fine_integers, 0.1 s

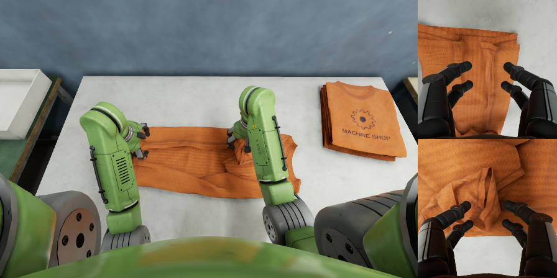R 410 -126 61, 0 0 -100, 9 100 0, 51, tips 18 -34 147, 18 33 147, -18 34 147, -18 -34 147. L 393 241 101, 26 0 -97, 97 -1 26, 50, tips 18 33 147, 18 -33 147, -18 -33 146, -18 33 147. Base. Head 0 63. Camera 95 0 723, 45 0 -89, 0 -100 0
41017,-12631,6084,-1436,-31349,-43,5094,1840,-3360,14695,1842,3334,14691,-1842,3381,14697,-1842,-3361,14695,39303,24075,10143,20913,20766,2752,5020,1844,3313,14679,1842,-3306,14685,-1842,-3295,14623,-1842,3299,14658,0,0,0,-7,11006

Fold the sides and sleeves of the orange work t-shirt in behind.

41115,-12315,4224,-2255,-31290,-40,5113,1840,-3379,14697,1842,3313,14693,-1842,3399,14694,-1842,-3312,14685,39286,24072,10148,20907,20764,2755,5042,1844,3301,14677,1842,-3332,14689,-1842,-3285,14622,-1842,3341,14639,4,4,-1,-7,10999
